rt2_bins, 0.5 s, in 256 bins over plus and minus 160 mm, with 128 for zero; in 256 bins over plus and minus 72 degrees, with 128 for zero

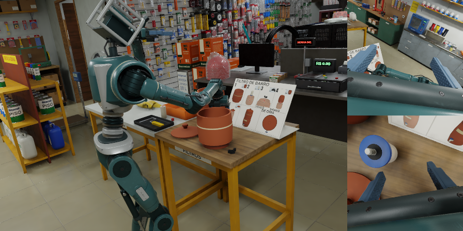R 600 33 105, 22 22 -95, 72 -69 1, 85. L 348 125 599, 66 -75 -7, -74 -66 11, 110. Base. Camera -219 -1339 643, 34 89 -31, 92 -39 -11

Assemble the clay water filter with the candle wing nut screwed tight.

0 124 174 127 137 120 119 58 128 128 128 128 128 128 0 128 128 128
